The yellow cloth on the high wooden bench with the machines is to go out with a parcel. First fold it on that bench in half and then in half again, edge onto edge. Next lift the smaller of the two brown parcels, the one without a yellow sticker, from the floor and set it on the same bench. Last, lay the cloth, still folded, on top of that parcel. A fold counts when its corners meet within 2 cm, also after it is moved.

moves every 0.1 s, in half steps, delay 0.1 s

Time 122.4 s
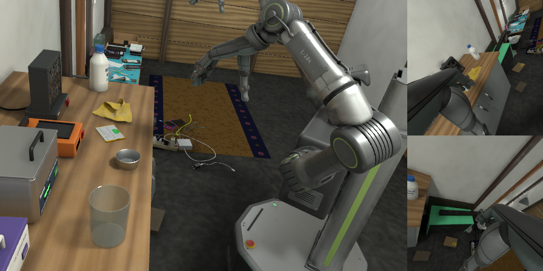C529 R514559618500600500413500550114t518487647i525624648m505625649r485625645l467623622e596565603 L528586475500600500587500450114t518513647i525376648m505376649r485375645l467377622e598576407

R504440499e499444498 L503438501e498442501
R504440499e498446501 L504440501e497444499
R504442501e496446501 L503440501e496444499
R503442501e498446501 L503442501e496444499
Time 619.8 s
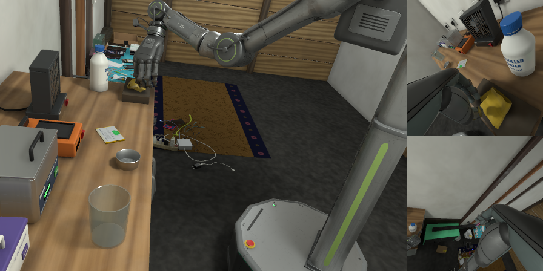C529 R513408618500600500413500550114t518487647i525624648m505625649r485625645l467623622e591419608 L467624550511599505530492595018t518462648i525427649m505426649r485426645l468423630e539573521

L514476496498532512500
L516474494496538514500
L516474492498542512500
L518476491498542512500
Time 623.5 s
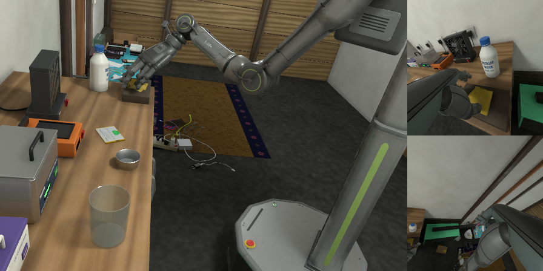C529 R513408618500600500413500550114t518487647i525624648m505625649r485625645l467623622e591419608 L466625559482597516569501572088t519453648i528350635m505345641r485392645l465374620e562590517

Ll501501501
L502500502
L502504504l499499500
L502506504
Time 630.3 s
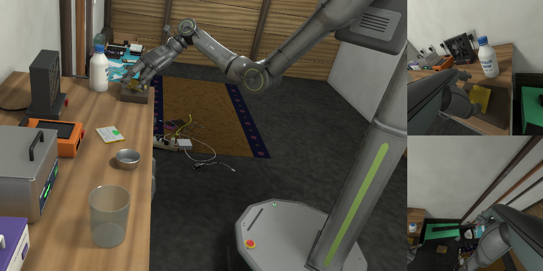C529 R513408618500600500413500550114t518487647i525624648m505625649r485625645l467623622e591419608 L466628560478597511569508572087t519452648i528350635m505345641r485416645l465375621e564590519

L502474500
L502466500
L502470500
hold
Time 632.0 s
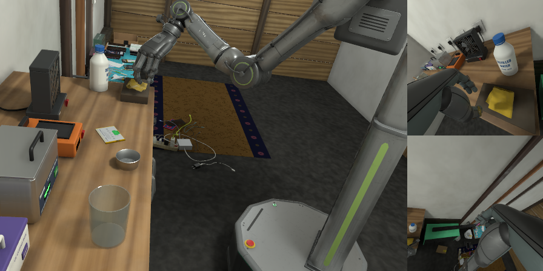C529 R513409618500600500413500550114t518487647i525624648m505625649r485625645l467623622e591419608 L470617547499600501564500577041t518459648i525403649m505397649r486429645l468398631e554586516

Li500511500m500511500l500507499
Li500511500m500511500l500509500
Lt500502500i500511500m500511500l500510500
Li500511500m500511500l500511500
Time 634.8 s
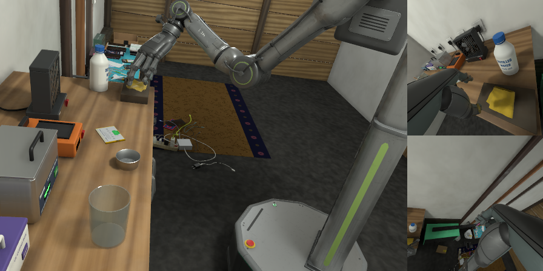C529 R513408618500600500413500550114t518487647i525624648m505625649r485625645l467623622e591419608 L470617547500600500564500577083t518453648i527358640m505348644r485403645l467378623e554586516

L504496500i500494496
Li500496497
hold
Li500497498
Li500495497
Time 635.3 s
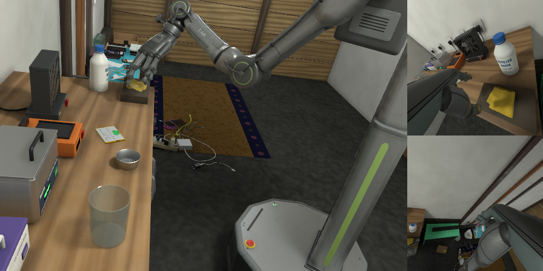C529 R513408618500600500413500550114t518487647i525624648m505625649r485625645l467623622e591419608 L471617547500600500564500577087t518453648i528353637m505344641r485403645l466377622e554586516

Li500496497
L502498502i500499499
L498502514504502508500
L493506530508504514500
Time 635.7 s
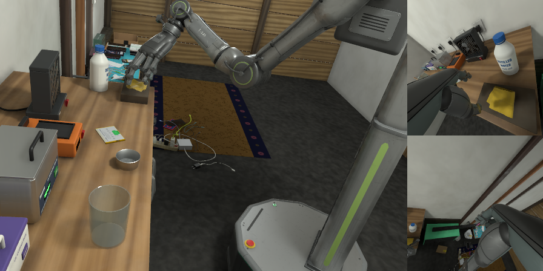C529 R513408618500600500413500550114t518487647i525624648m505625649r485625645l467623622e591419608 L471617547500600500564500577088t518453648i528350635m505344641r485403645l466377622e554586516

L493510542511504520500
L491512546513504522500
L493518544513504522500
L493526540511504520500
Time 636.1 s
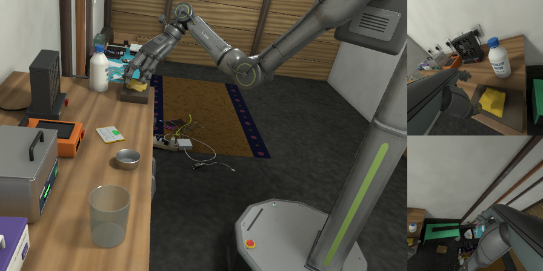C529 R513408618500600500413500550114t518487647i525624648m505625649r485625645l467623622e591419608 L468619553490599506566502576088t518453648i528350635m505344641r485403645l466377622e557587518

L495532530510504516500
L497530520508502512500
L498520510
hold
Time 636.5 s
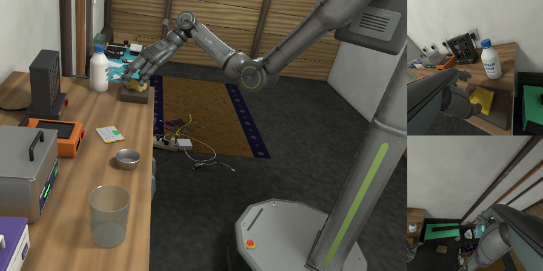C529 R513408618500600500413500550114t518487647i525624648m505625649r485625645l467623622e591419608 L466624559481597512567504574088t518453648i528350635m505344641r485403645l467377622e562589520

L502502502
hold
hold
hold
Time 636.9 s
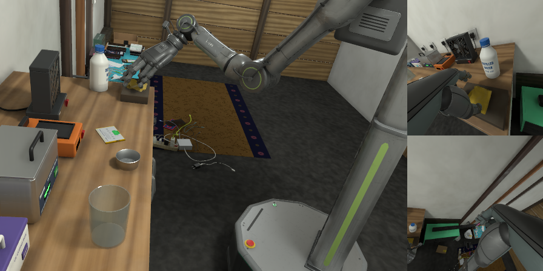C529 R513408618500600500413500550114t518487647i525624648m505625649r485625645l467623622e591419608 L466625560480597513567504574088t518453648i528350635m505344641r485403645l467377622e562589520

L504504500
L504508500500502502500
L504510500
L504508500
hold
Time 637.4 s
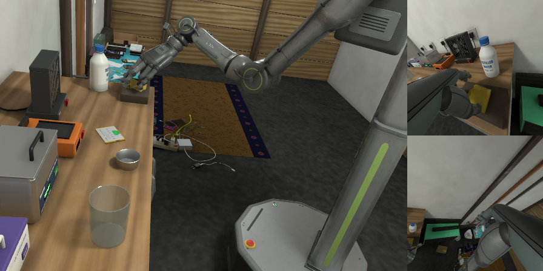C529 R513408618500600500413500550114t518487647i525624648m505625649r485625645l467623622e591419608 L466627560479597513567505574088t518453648i528350635m505344641r485403645l467377622e563590520

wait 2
L502498500
L500500500502500500500
L500502500502498498500
L500504500
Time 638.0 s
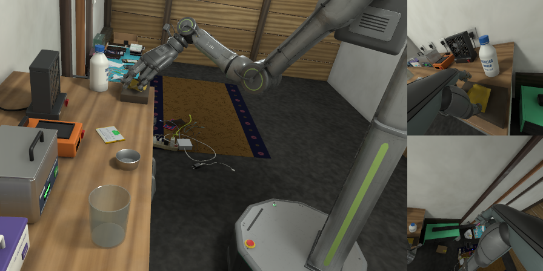C529 R513408618500600500413500550114t518487647i525624648m505625649r485625645l467623622e591419608 L466627560479597513567505574088t518453648i528350635m505344641r485403645l467377622e564590519

hold
L502504500500500500500
hold
Lr499500500
hold
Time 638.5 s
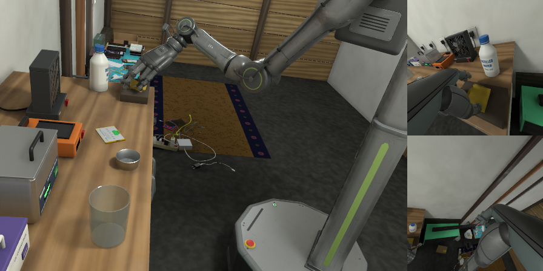C529 R513408618500600500413500550114t518487647i525624648m505625649r485625645l467623622e591419608 L466628560479597513567504574088t518453648i528350635m505344641r485403644l466377622e563590520

hold
Lr500512500
hold
hold
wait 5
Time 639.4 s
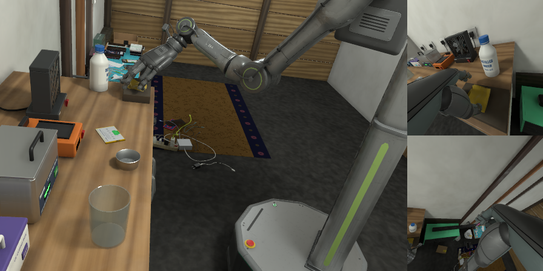C529 R513408618500600500413500550114t518487647i525624648m505625649r485625645l467623622e591419608 L466628560479597513567504574088t518453648i528350635m505344641r485413645l466377622e563590520

hold
L502504500
L500504496
L496504494
L496504492
L494504490
L494504490
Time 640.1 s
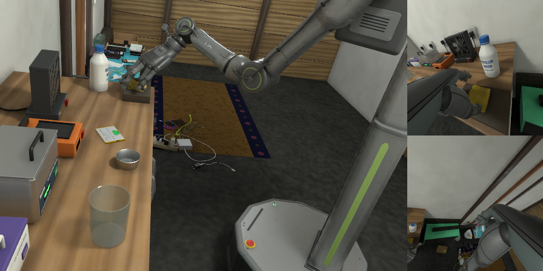C529 R513408618500600500413500550114t518487647i525624648m505625649r485625645l467623622e591419608 L465628559479597513567504574089t519453648i528350635m505344641r485416644l466377622e562590519

L494504490
hold
hold
hold
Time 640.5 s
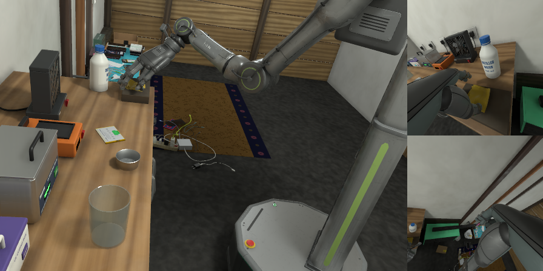C529 R513408618500600500413500550114t518487647i525624648m505625649r485625645l467623622e591419608 L464628558479597513567504574088t519453648i528350635m505344641r485417644l466377622e561590518

Lr500509501
Lr499508502
hold
hold
hold
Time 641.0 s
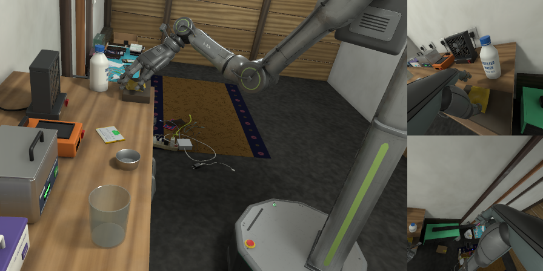C529 R513408618500600500413500550114t518487647i525624648m505625649r485625645l467623622e591419607 L464627558479597513567504574088t519453648i528350635m505344641r485424645l466377622e561589518

hold
hold
R506500500
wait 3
L504506500500500500500
L504506500498500502500
hold
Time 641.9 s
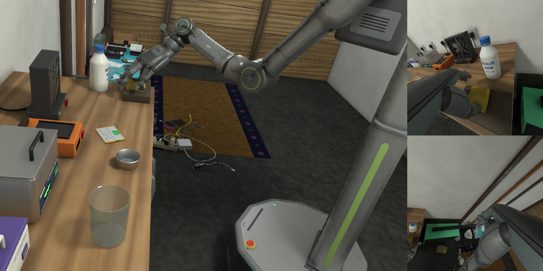C529 R513408618500600500413500550114t518487647i525624648m505625649r485625645l467623622e591418607 L464627558479597512567505574088t518453648i528350635m505344641r485425645l466377622e561589518

hold
L504506500500500500500
hold
hold
L504504500r500509500
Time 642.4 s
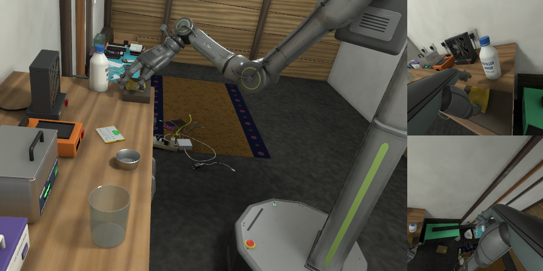C529 R513408618500600500413500550114t518487647i525624648m505625649r485625645l467623622e591418607 L464628558478597511567507574088t518453648i528350635m505344641r485425645l466377622e561589519

Lr500508501
hold
hold
Lr500501500
hold
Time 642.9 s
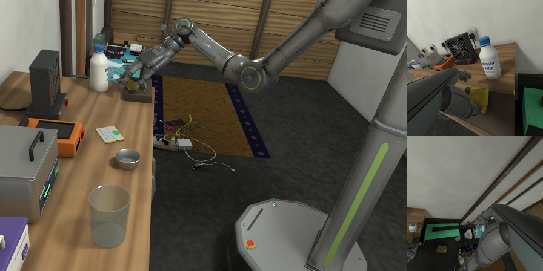C529 R513408618500600500413500550114t518487647i525624648m505625649r485625645l467623622e591418607 L464627558479597511567507574088t518453648i528350635m505344641r485433646l466377622e561589519

hold
L504506500
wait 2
L502506498
L500506496
L496504492
L494504490
L492504490
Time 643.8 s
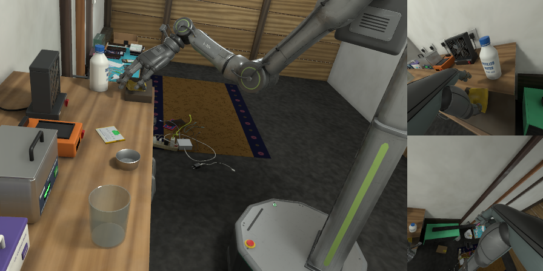C529 R513408618500600500413500550114t518487647i525624648m505625649r485625645l467623622e591418607 L463628557479597511567507574089t519453648i528350635m505344641r485435645l466377622e561589518

L492504490
L492504490
L492502488
L492502490
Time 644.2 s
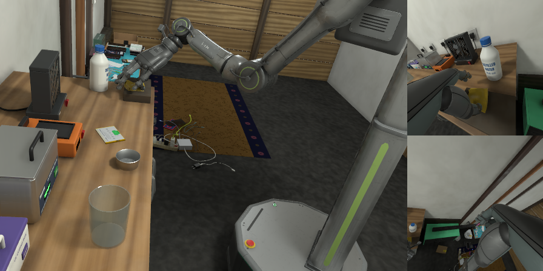C529 R513408618500600500413500550114t518487647i525624648m505625649r485625645l467623622e592418607 L462628556479597511567506574088t519453648i528350635m505344641r485437644l466377622e560589517

L496502492
hold
hold
L502500494510500504500
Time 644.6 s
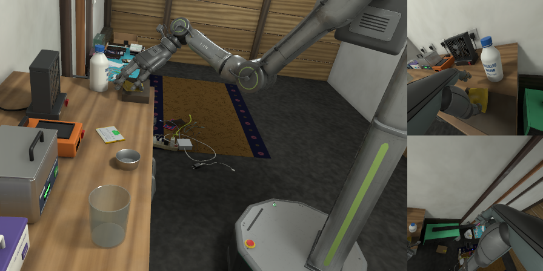C529 R513408618500600500413500550114t518487647i525624648m505625649r485625645l467623622e592418607 L461628555479597511567506574088t519453648i528350635m505344641r485437644l466377622e559589516

L504496492520500507500
L504494490528500509500
L504494490530500509500
L504490492526500509500
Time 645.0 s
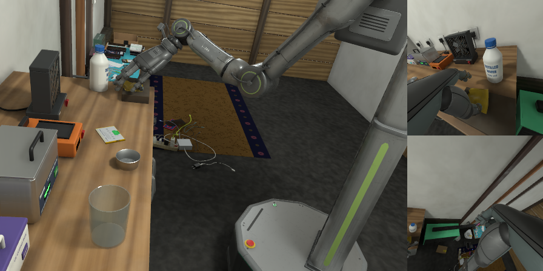C529 R513408618500600500413500550114t518487647i525624648m505625649r485625645l467623622e591418607 L461627554475595521567500574088t519453648i528350635m505344641r485436644l466377622e560591513

L504488494518500505500
L502480496
L500474500500500498500
L500466502494500496500
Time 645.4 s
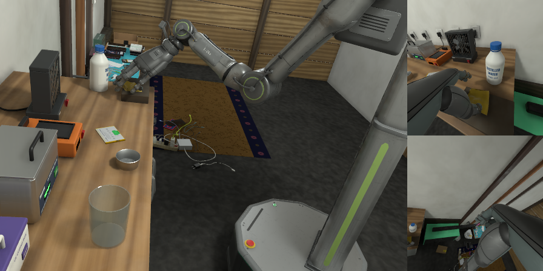C529 R513408618500600500413500550114t518487647i525624648m505625649r485625645l467623622e591418607 L461625554473591530567495574088t519453648i528350635m505344641r485434646l466377622e562594508

L500464504488500494500
L502474502
hold
hold
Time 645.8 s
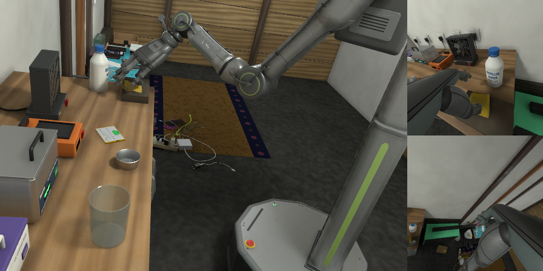C529 R513408618500600500413500550114t518487647i525624648m505625649r485625645l467623622e591418607 L461620554476594526567497575088t518453648i528350635m505344641r485434646l466377622e559591510

hold
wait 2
L512490488490500492500t499515500i497533515m500534508r500486499l500502501
L521484479481500481500i497537515m500537508l500504502
L527478469473500475500i498533510m500532505l500506503
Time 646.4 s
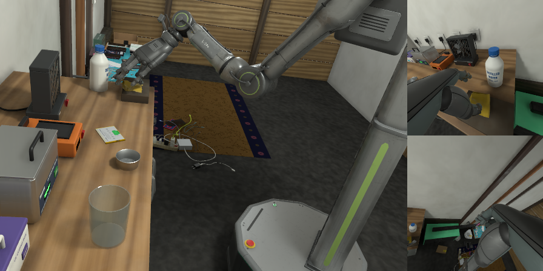C529 R513408618500600500413500550114t518487647i525624648m505625649r485625645l467623622e591418607 L461620554477594524567497575083t518456648i527357639m505353645r485431646l467377622e559591510

L529478467471500473500i500517502m500515501l501507503
L529478467471500473500i500511500m500510500
L529480469473500473500i500510500m500509500l501504502
L521484479481502481500i500510500m500510500l500505502
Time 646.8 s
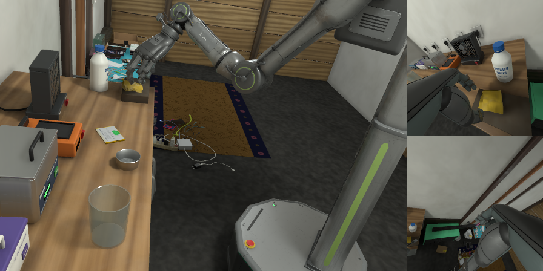C529 R513408618500600500413500550114t518487647i525624648m505625649r485625645l467623622e591418607 L466617547491599509566499575060t518468648i525393650m505387649r485420645l467385626e555588512

L512492488488502490500i500511500m500511500l500507503
Li500511500m500511500l500509503
Li500511500m500511500l500510502
L502496500i500511500m500511500l500511501
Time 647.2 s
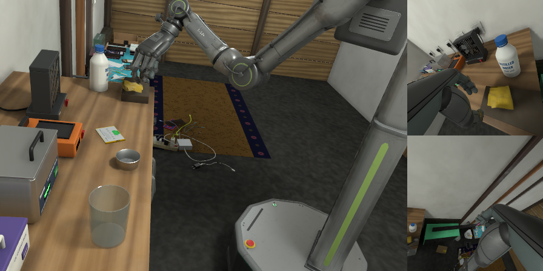C529 R513408618500600500413500550114t518487647i525624648m505625649r485625645l467623622e591418607 L469615544500600500567500574047t518468648i525407649m505401649r485420645l467393629e553587513

Li500506500m500511500l500510500
Li500506500m500511500l500510500
Li500504500m500506500l500510500
Lt500499500i500500499m500502500r500497500l500505500
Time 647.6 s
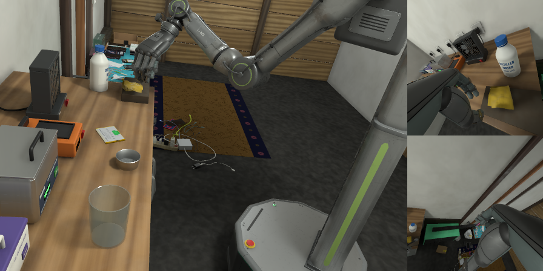C529 R513408618500600500413500550114t518487647i525624648m505625649r485625645l467623622e591418607 L469615544500600500567500574034t518468648i525417650m505415650r485420645l467407630e553587513

Lt502485500i500487500m500488500r501488501l504494500
Li499483502m500483503r501483502l503484498
Li499483501m500483503r501483502l501485498
Li500486500m500483501r499483500l498486497
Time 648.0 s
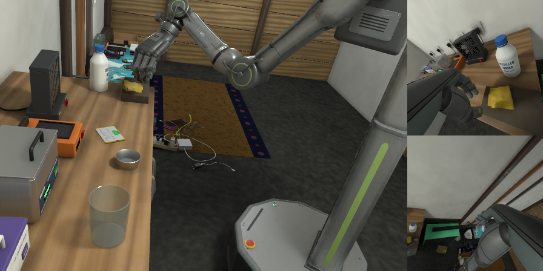C529 R513408618500600500413500550114t518487647i525624648m505625649r485625645l467623622e591418607 L469615544500600500567500574032t519458649i525408650m505407651r485408646l470404630e552587513

Li500488500m500482500r499483499l497486496
Lm500482499r498483498l497486495
Li500494500m500482498r499483497l497486494
Li500494500m500482497r499483496l498488494
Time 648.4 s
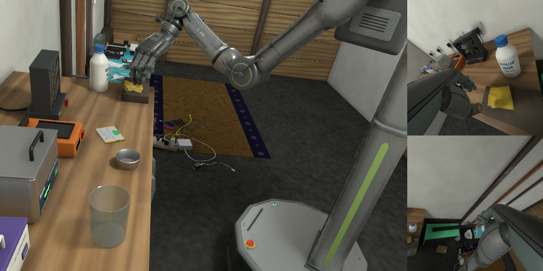C529 R513408618500600500413500550114t518487647i525624648m505625649r485625645l467623622e591418607 L469615544500600500567500574048t520453648i524391651m505384652r484386646l466385625e552587513

Li500494499m500482496r499483495l498491495
Li500494499m500483495r499483494l499494496
Li500493499m500483494r499484493l499496498
Li500496499m500483492r499484492
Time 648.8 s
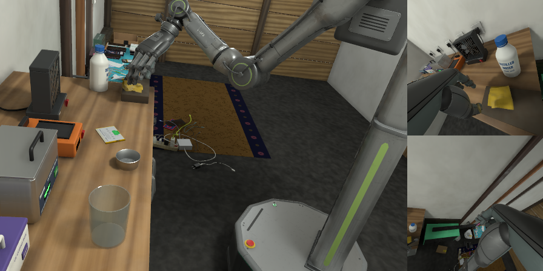C529 R513408618500600500413500550114t518487647i525624648m505625649r485625645l467623622e591418607 L469615544500600500567500574063t519453648i525384650m505361648r483364640l464372619e552587513

Li500497500m500483492r499487492l499498499
Lm500487493r499490494
L502498506500498500500m500491495r499493496
L497500526498490498500m500493496
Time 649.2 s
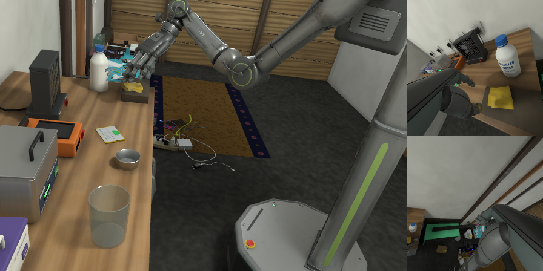C529 R513408618500600500413500550114t518487647i525624648m505625649r485625645l467623622e591418607 L469615544500600500567500574076t520453648i525378649m505339638r482346630l463369617e552587513

L491502550496484498500m500495497r500496498
L488502566494478498500m500496498r500496498
L486504574494476496500t500499499
L488506574494476496500t500497499
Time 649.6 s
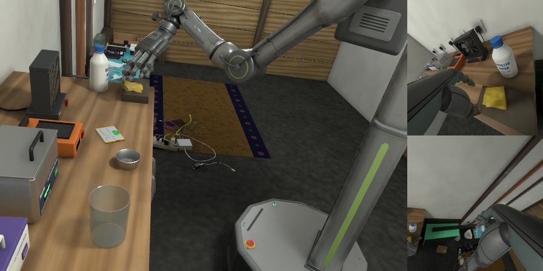C529 R513408618500600500413500550114t518487647i525624648m505625649r485625645l467623622e591418607 L467616550501600498561500579081t520453648i525378649m505332634r481339627l462368617e549582520

L488510572494480496500t500499499
L490518570496484498500
L490524566496486500500t500501500
L494532554
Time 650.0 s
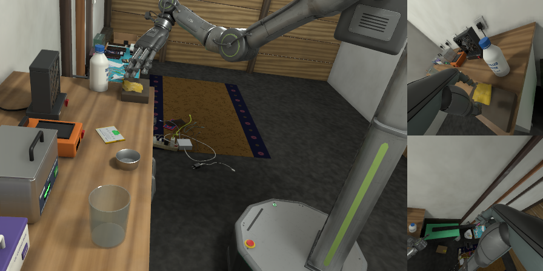C529 R513408618500600500413500550114t518487647i525624648m505625649r485625645l467623622e591418607 L465618563504600495550502586079t520452647i525378649m505330633r481338626l462368617e542569532

L497530540500494500500t500501500
L501522522t499502500
L502508510
Lt500501500
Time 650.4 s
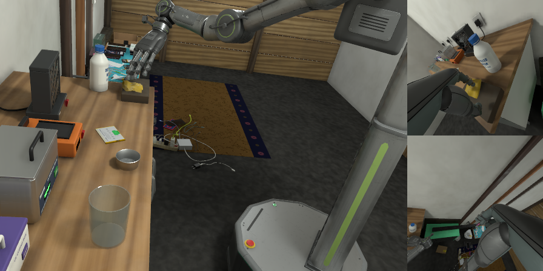C529 R513408618500600500413500550114t518487647i525624648m505625649r485625645l467623622e591418607 L463624571505600494546503589081t519453647i525378649m505330633r481338626l462368617e538559540

hold
Lt500499500
hold
hold
hold
